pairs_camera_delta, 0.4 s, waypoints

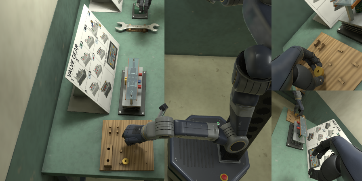R 48 -390 1465, -13 75 64, -41 55 -73, 32, tips 15 24 124, 24 70 125, 6 70 125, -10 40 66, -21 39 59. L -2 203 1273, 1 56 83, 95 26 -18, 19, tips 15 -29 124, 25 -63 126, 6 -63 125, -10 -41 57, -21 -41 52. Base. Camera 1217, 0 -56 -83

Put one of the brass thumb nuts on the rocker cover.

R: position x=+0 y=+0 z=+0 thumb thumb_x=+0 thumb_y=+0 thumb_z=+0 index index_x=+0 index_y=+0 index_z=+0 middle middle_x=+0 middle_y=+0 middle_z=+0 ring ring_x=+0 ring_y=+0 ring_z=+0 little little_x=+0 little_y=+0 little_z=+0 | L: position x=-1 y=-85 z=-24 rotation rx=-0.1 ry=+3.8 rz=+5.6 grip=-15 thumb thumb_x=+2 thumb_y=-17 thumb_z=-5 index index_x=-2 index_y=+11 index_z=-3 middle middle_x=+0 middle_y=+5 middle_z=-2 ring ring_x=+0 ring_y=-2 ring_z=-2 little little_x=+0 little_y=+0 little_z=-1
